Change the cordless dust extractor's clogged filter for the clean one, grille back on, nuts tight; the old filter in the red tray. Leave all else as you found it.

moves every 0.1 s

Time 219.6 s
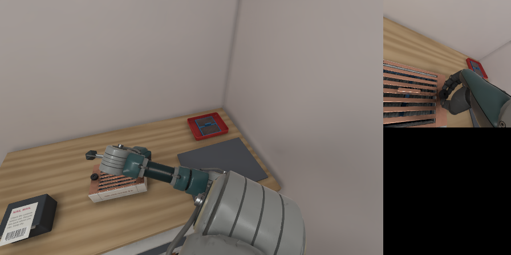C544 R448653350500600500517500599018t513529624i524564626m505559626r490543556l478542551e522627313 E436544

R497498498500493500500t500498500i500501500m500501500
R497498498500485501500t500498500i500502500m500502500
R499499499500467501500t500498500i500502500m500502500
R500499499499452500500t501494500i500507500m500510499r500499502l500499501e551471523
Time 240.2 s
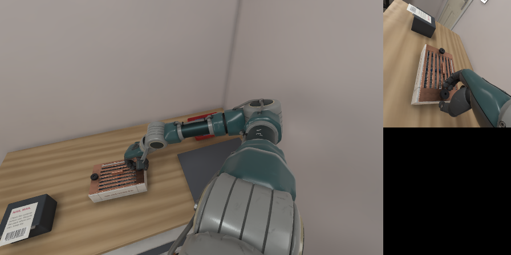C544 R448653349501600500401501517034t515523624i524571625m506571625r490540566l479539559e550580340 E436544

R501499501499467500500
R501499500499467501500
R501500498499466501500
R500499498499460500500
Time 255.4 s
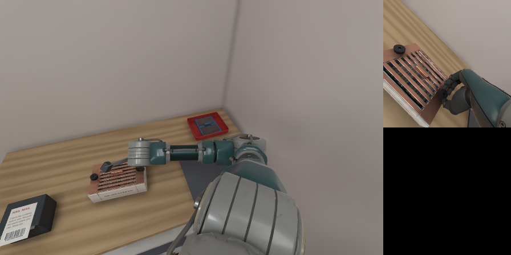C544 R448653350500600500454500589014t510531623i524563625m506558624r491540561l479540555e543605330 E436544

R498499498501529500500t511518494l500500498
R498499497500527500500r500501497l500501498
R497499498500517500500
R497499498500507500500t515517495i498490497l500501498
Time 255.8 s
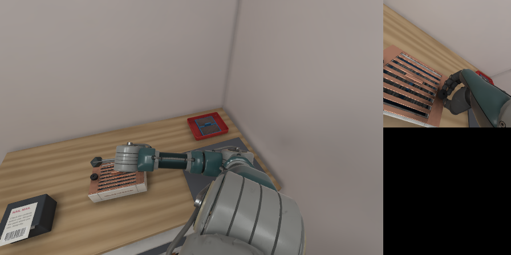C544 R448653350500600500487500599012t508533623i524563625m506557624r491541558l479540552e534615325 E436544

Rr499501498
hold
R497499499500502501500t516517494i498489496r499501499l500501499
R497499499500509501500
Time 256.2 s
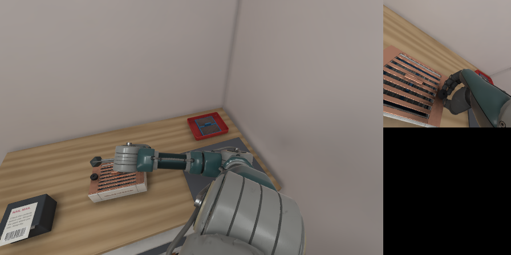C544 R448653350500600500488500599013t509533623i524563625m506557624r490542556l478541551e534615325 E436544

R497499499500516500500
R496499499500520500500e478511494
R496499499501520500500
R496499499501514501500
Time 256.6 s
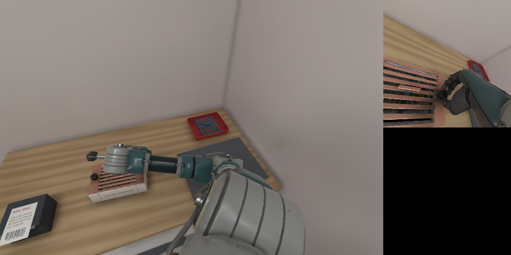C544 R448653350501600500512500599013t509532623i525563625m506558624r490542556l478542551e527619323 E436544

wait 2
R497498500t512514496i497492497m500495498r500501500
Rt504505499i499497499m500498499
Rt500499500i500501500m500501500r500499500
Rt501499500m500501500r500499500
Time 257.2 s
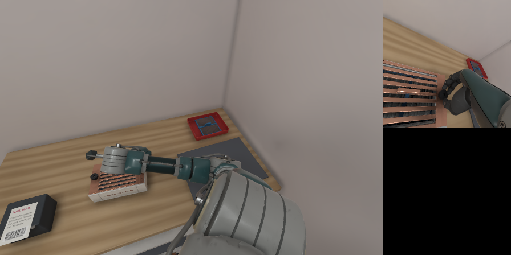C544 R448653350500600500517500599015t507531623i524563625m506559624r490542556l478542551e525620322 E436544

R498497499t502498500i500502500m500502500
Rt502498500i500502500m500502500
R498496500t503494500i500506500m500508500r500500501l500499501
R499493499t505488501i500511500m501515500r500499504l500499503
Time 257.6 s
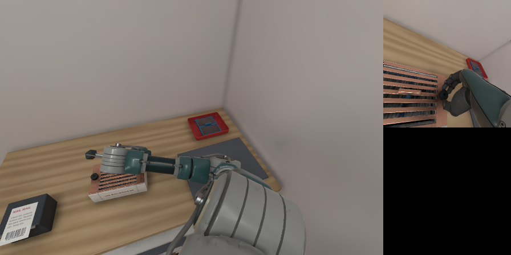C544 R448652350500600500518500598020t508529623i525566625m506562625r490541556l478542551e525620322 E436544

R501483498504500503500t507482501i499514501m501521500l501497504
R504474495508500507500t504489501i499509500m501513500r500499507l501498505
R508471490515500512500t502495500m500505500l500499503
R511473486521500517500t500501500m500499500r500500504l500500502
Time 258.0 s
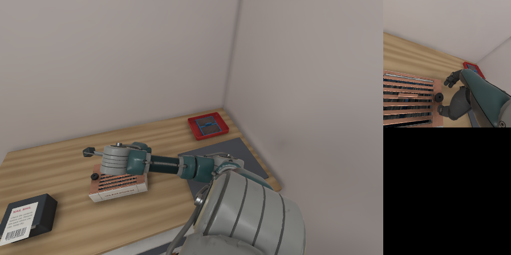C544 R449645349493599508518494598052t515513624i524579625m507581625r490540562l479539556e529619322 E436544

R514476483525500520500r500500502l500500502e538494495
R515477481526500520500r500500502e538492494
R515478480526499520500l501500502e535492492
R514479480525499520500l501500502e531496489
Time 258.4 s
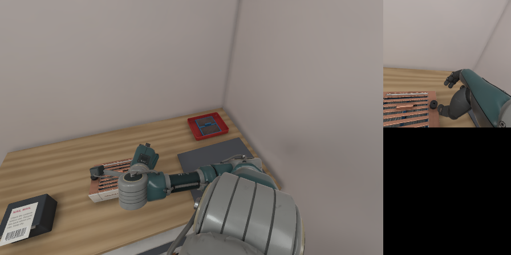C544 R453633343465583543525464590050t515514624i524579625m507580625r490540566l478539558e543617319 E436544

R514481481524500519500e528503481
R512484484521500517500l500500501e523505478
R507490489514500511500
hold
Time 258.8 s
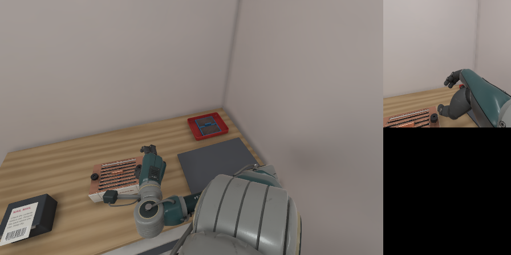C544 R457626338448558563535447578050t515514624i524579625m507580625r490540566l479539559e552619313 E436544

R500500499501500501500
hold
hold
hold
